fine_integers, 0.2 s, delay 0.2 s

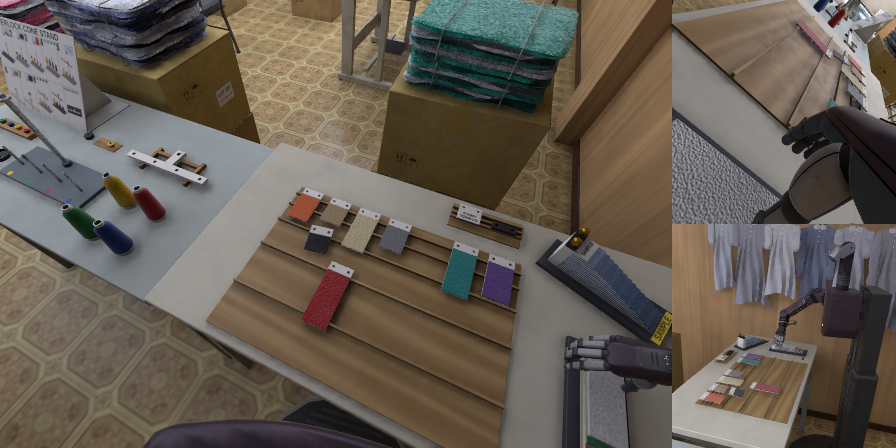R 334 -401 847, 0 -1 -100, 17 98 -1, 77, tips 13 -6 105, 18 84 105, 3 84 105, -11 85 102, -23 81 89. Base. Head 15 54. Camera 120 15 1437, 56 16 -81, 26 -96 0
33391,-40148,84728,-2730,-31294,173,7677,1302,-563,10475,1779,8360,10530,330,8390,10504,-1105,8473,10193,-2315,8137,8887,0,0,0,2659,9481

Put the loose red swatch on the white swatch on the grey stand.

34432,-29594,85947,-2729,-31297,125,7634,1305,-484,10502,1773,8411,10486,337,8490,10504,-1100,8506,10186,-2325,8421,8762,-13,-23,-2,2659,9481
